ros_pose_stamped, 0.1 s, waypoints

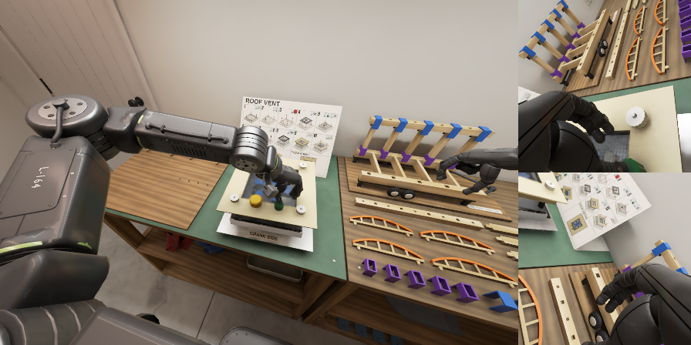R 541 -364 234, -1 -2 -100, 82 57 -2, 40, tips 12 13 104, 20 66 105, 5 66 106, -8 34 56, -18 33 50. L 444 29 170, -1 0 -100, -65 76 1, 31, tips 14 -19 105, 20 -63 105, 5 -62 106, -8 -33 55, -18 -32 50. Base. Camera 134 21 540, 71 19 -68, 26 -97 0
right_pose: {position: {x: 0.5407, y: -0.3639, z: 0.2340}, orientation: {x: 0.463, y: 0.886, z: -0.011, w: 0.001}}
right_gripper: {position: 0.0398}
right_thumb: {thumb_x: 0.0123, thumb_y: 0.0132, thumb_z: 0.1043}
right_index: {index_x: 0.0200, index_y: 0.0655, index_z: 0.1053}
right_middle: {middle_x: 0.0053, middle_y: 0.0658, middle_z: 0.1055}
right_ring: {ring_x: -0.0079, ring_y: 0.0339, ring_z: 0.0559}
right_little: {little_x: -0.0180, little_y: 0.0331, little_z: 0.0497}
left_pose: {position: {x: 0.4439, y: 0.0285, z: 0.1696}, orientation: {x: 0.347, y: -0.938, z: -0.002, w: 0.007}}
left_gripper: {position: 0.0307}
left_thumb: {thumb_x: 0.0142, thumb_y: -0.0192, thumb_z: 0.1052}
left_index: {index_x: 0.0203, index_y: -0.0627, index_z: 0.1055}
left_middle: {middle_x: 0.0050, middle_y: -0.0623, middle_z: 0.1058}
left_ring: {ring_x: -0.0085, ring_y: -0.0334, ring_z: 0.0550}
left_little: {little_x: -0.0181, little_y: -0.0325, little_z: 0.0498}
base: {forward: 0.0000, left: 0.0000, turn_left: 0.000}

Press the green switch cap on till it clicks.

right_pose: {position: {x: 0.5407, y: -0.3646, z: 0.2336}, orientation: {x: 0.457, y: 0.889, z: -0.012, w: 0.002}}
right_gripper: {position: 0.0395}
right_thumb: {thumb_x: 0.0124, thumb_y: 0.0135, thumb_z: 0.1049}
right_index: {index_x: 0.0202, index_y: 0.0657, index_z: 0.1059}
right_middle: {middle_x: 0.0053, middle_y: 0.0659, middle_z: 0.1055}
right_ring: {ring_x: -0.0079, ring_y: 0.0339, ring_z: 0.0560}
right_little: {little_x: -0.0180, little_y: 0.0332, little_z: 0.0492}
left_pose: {position: {x: 0.4442, y: 0.0284, z: 0.1703}, orientation: {x: 0.352, y: -0.936, z: -0.002, w: 0.000}}
left_gripper: {position: 0.0333}
left_thumb: {thumb_x: 0.0129, thumb_y: -0.0172, thumb_z: 0.1051}
left_index: {index_x: 0.0203, index_y: -0.0628, index_z: 0.1055}
left_ring: {ring_x: -0.0086, ring_y: -0.0336, ring_z: 0.0542}
left_little: {little_x: -0.0179, little_y: -0.0325, little_z: 0.0500}
base: {forward: 0.0002, left: 0.0000, turn_left: 0.000}
